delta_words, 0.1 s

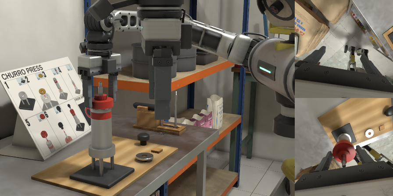R -123 252 1039, -1 100 -1, 65 1 76, 75. L 17 141 585, 0 100 0, -6 0 100, 110. Base. Camera 1275, 0 23 97, 100 0 0

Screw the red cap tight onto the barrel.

R right 1 tipaway 0 close 36 B500500500
